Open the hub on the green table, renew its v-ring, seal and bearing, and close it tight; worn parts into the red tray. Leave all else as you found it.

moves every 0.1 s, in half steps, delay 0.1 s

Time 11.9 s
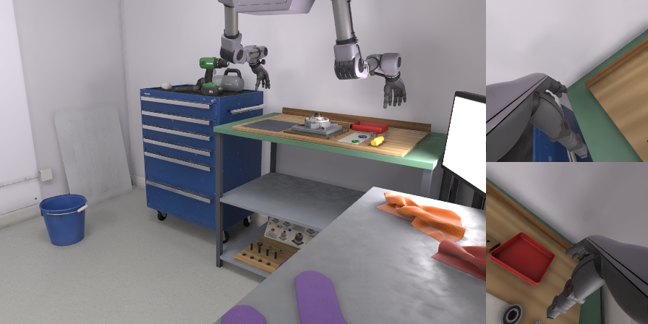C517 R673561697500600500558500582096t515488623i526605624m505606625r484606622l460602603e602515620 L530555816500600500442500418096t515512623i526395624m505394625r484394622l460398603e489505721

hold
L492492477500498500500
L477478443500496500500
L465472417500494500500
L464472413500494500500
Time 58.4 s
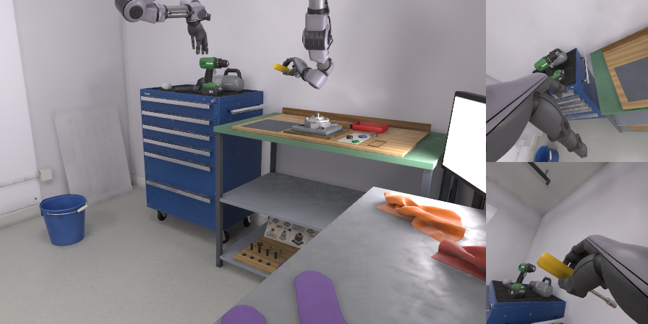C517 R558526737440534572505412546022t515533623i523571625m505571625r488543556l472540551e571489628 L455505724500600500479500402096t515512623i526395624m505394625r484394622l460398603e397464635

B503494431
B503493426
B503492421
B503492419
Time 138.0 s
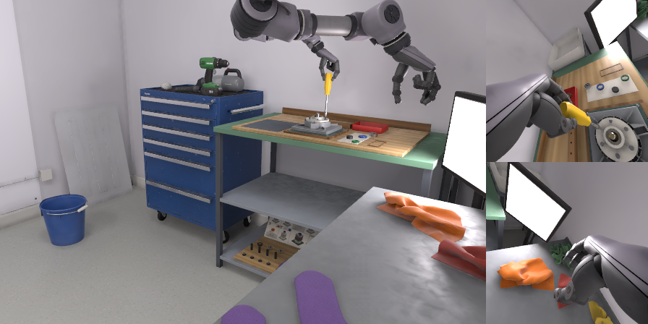C517 R614530503500600500600500499053t515513624i524581625m505581626r489540566l473538559e509479490 L603533711501600504401500510019t515472624i522437626m505441625r488457556l472460551e503479690

L499508497503378499500
L499506497503380499500
L498506499502376501500
L500508500502374501500
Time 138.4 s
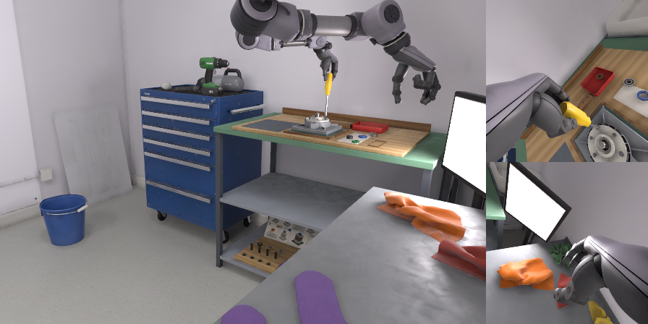C517 R614530503500600500600500499053t515513624i524581625m505581626r489540566l473538559e509480490 L603533711498600503428501430018t515472624i522437626m505441625r488457556l472460551e507488669

L501508498502376501500
L498506499501376503500
L496506498501378503500
L496508498503378503500
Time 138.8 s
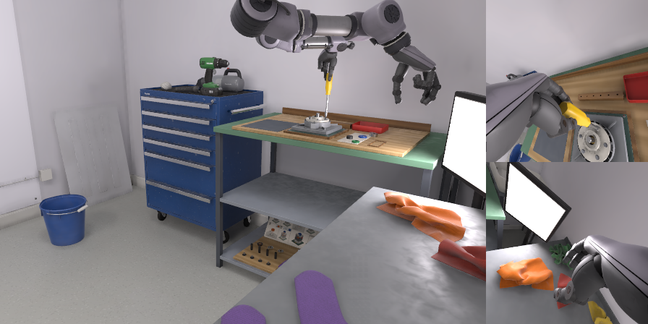C517 R614530503500600500600500499053t515513624i524581625m505581626r489540566l473538559e509480490 L603533711496600500510500401019t515472624i522437626m505441625r488457556l472460551e528488658

L496506498503398503500
L496506498500444504500
L495506498
hold
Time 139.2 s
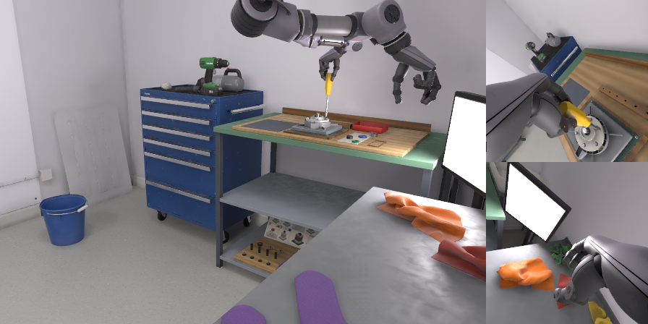C517 R614530503500600500600500499053t515513624i524581625m505581626r489540566l473538559e509480490 L603533711496600498563501422019t515472624i522437626m505441625r488457556l472460551e546481659

hold
L498498499
L499492497500508500500
L503492488500548500500
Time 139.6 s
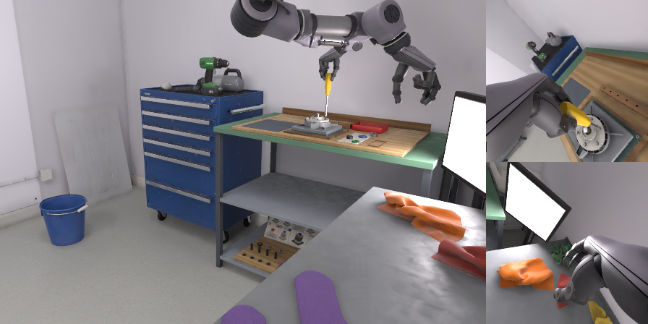C517 R614530503500600500600500499053t515513624i524581625m505581626r489540566l473538559e509480490 L603532711495600498562501422019t515472624i522437626m505441625r488457556l472460551e546480659

L507496479500594500500
L504500471500618500500
L503500473501620498500
L499498473501624498500
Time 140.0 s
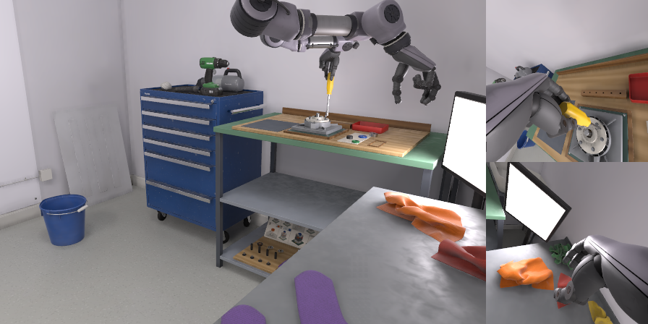C517 R614530503500600500600500499053t515513624i524581625m505581626r489540566l473538559e509479490 L604531706495600501500501400019t515472624i522437626m505441625r488457556l472460551e532487654

L495500472501622498500
L490498474501622498500
L487498475499622497500
L481498478498622499500
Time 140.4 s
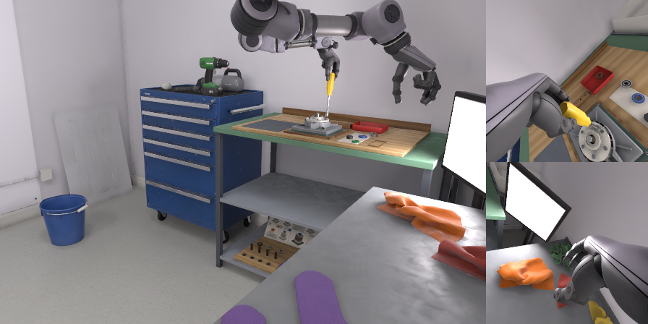C517 R614530503500600500600500499053t515513624i524581625m505581626r489540566l473538559e509479490 L603532701497600505422501437019t515472624i522437626m505441625r488457556l472460551e510491657

L479498479498622499500
L477496483496622498500
L474496486496624498500
L470496493496624498500t504463483
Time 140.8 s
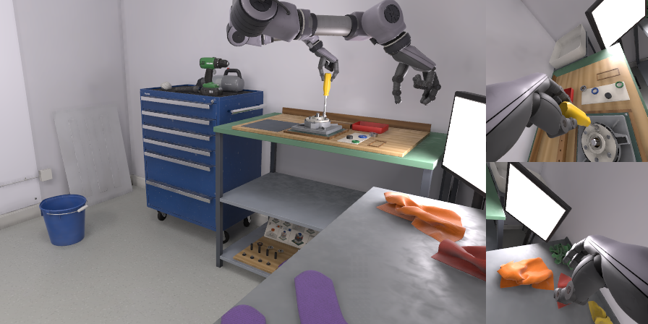C517 R614530503500600500600500499053t515513624i524581625m505581626r489540566l473538559e509479490 L598532696501600506402500521019t515472624i522437626m505441625r488457556l472460551e496485678

L471498496496624500500
L473496501496620500500
L476498504496622500500
L482506505497624501500
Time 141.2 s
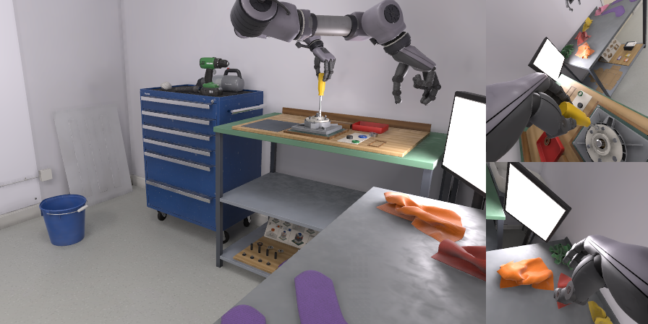C517 R614530503500600500600500499053t515513624i524581625m505581626r489540566l473538559e509479490 L592532696505600502455500589018t514472624i522437626m505441625r488457556l472460551e503476694

L496514500497616501500
L502508496497572503500
L501500498498528504500
L497500501t507463484m500512494
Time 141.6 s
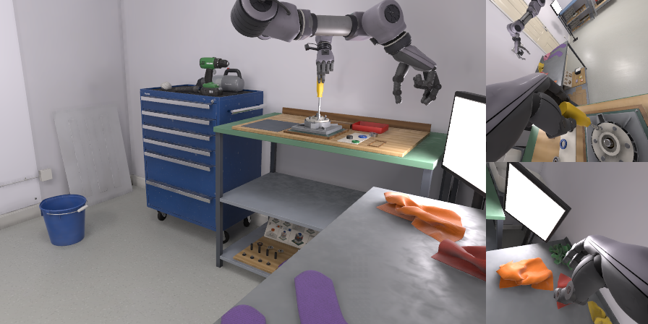C517 R614530503500600500600500499053t515513624i524581625m505581626r489540566l473538559e509480490 L591534696505600497519502598019t514472624i522437626m505440625r488457556l472460551e524477688

hold
hold
hold
L500500500499500502500
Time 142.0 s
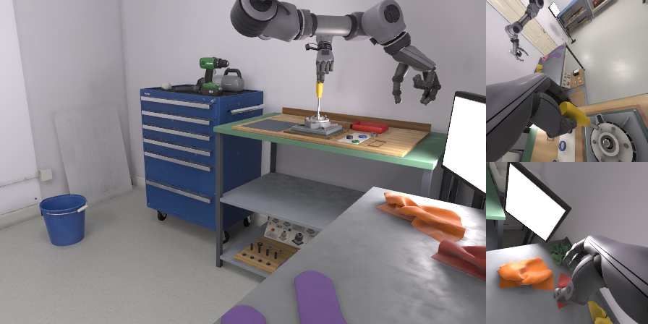C517 R614530503500600500600500499053t515513624i524581625m505581626r489540566l473538559e509479490 L591534696504600497520502598019t515472624i522437626m505441625r488457556l472460551e525477687

L500504500497500503500
L500506500
L498508499497492501500
L498508499500452500500
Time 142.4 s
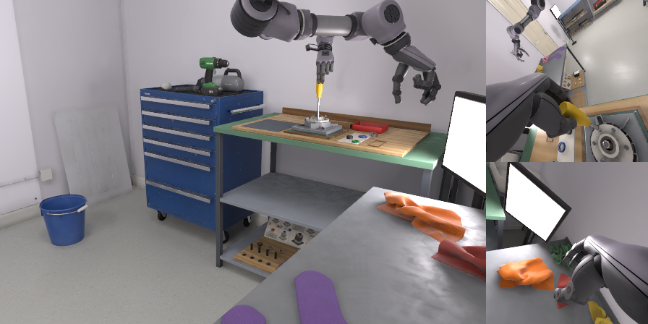C517 R614530503500600500600500499053t515513624i524581625m505581626r489540566l473538559e509479490 L591534696503600496519504598019t515472624i522437626m505441625r488457556l472460551e526477687

L496508498500406500500
L495508498500382500500
L496508498498378499500
L497510497499378497500
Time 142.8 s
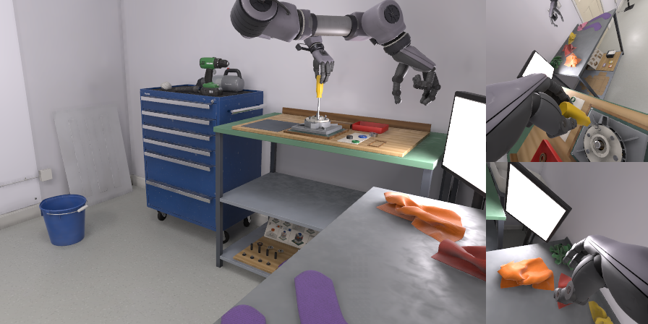C517 R614530503500600500600500499053t515513624i524581625m505581626r489540566l473538559e509479490 L591534696504600500454502589019t515472624i522437626m505441625r488457556l472460551e508476694

L497510497499376497500
L498508495499380497500
L498508495501384498500
L497508497501382498500
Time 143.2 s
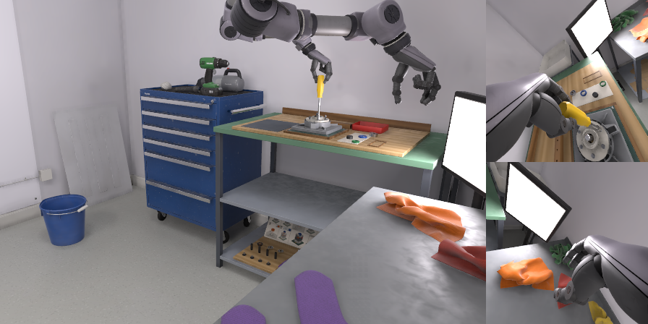C517 R614530503500600500600500499053t515513624i524581625m505581626r489540566l473538559e509479490 L591534696504600503402503521019t515472624i522437626m505441625r488457556l472460551e489478687

L499508497501382498500
L499508497502380501500
L499508497502378501500
L499508497502376501500
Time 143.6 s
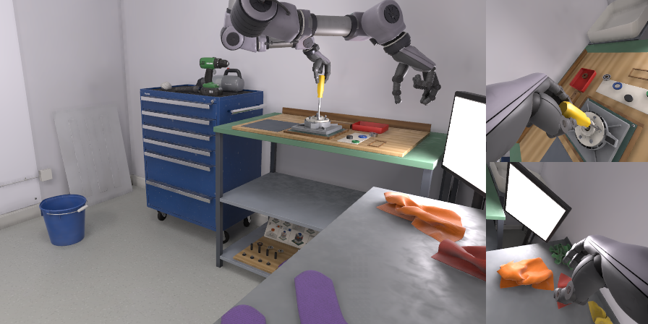C517 R614530503500600500600500499053t515513624i524581625m505581626r489540566l473538559e509480490 L591534696501600504420503440018t515472624i522437626m505441625r488457556l472460551e491489660

L499508497504376502500
L499508497503378503500
L498508499501376503500
L498508499501376503500
